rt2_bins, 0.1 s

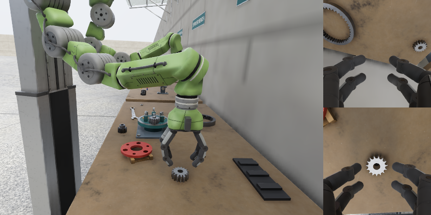R 593 -346 65, 0 -1 -100, 97 23 0, 52, tips 19 -34 146, 18 34 147, -18 34 147, -18 -34 146. L 544 347 193, 40 13 -91, -48 87 -9, 39, tips 18 27 146, 18 -28 146, -18 -28 147, -18 27 147. Base. Camera 628 -853 346, -19 95 -26, 98 21 5

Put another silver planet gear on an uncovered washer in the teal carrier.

0 128 128 121 130 129 144 150 128 128 128 128 128 128 128 128 128 128 128 128 128 128 128 128 128 128 176 128 128 128 128 128 128 128 128 128 128 128 128 128 128 128
